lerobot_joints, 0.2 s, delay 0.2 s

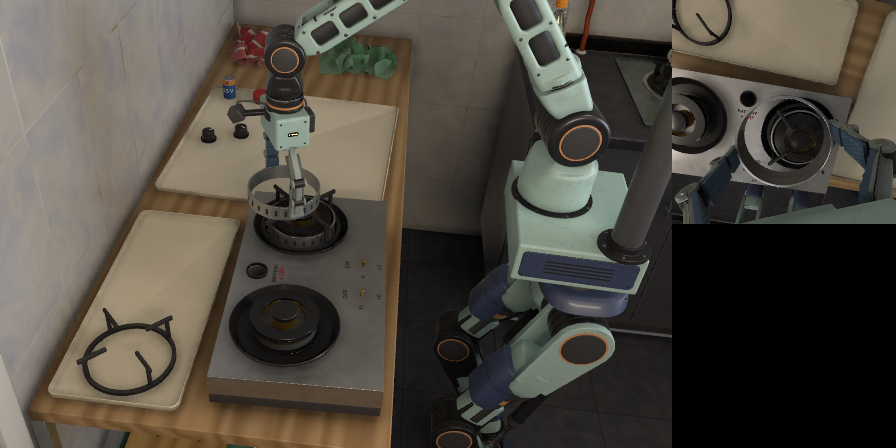R joints -10 28 0 98 0 54 -19, 524 90 998, 0 0 -100, 49 -87 0, 132. Torso joints 376. Base. Camera 312 1141 1785, 8 -78 -62, -99 -14 5
{"j1.pos": -10.5, "j2.pos": 27.6, "j3.pos": -0.1, "j4.pos": 98.1, "j5.pos": -0.2, "j6.pos": 54.1, "j7.pos": -18.8, "grip.pos": 95, "t1.pos": 376.3, "forward.pos": 0.0, "left.pos": 0.0, "turn_left.pos": 0.0}

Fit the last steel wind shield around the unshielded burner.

{"j1.pos": -22.0, "j2.pos": 30.1, "j3.pos": 2.1, "j4.pos": 96.3, "j5.pos": -1.2, "j6.pos": 53.5, "j7.pos": -5.0, "grip.pos": 91, "t1.pos": 376.4, "forward.pos": 0.0, "left.pos": 0.0, "turn_left.pos": 0.0}
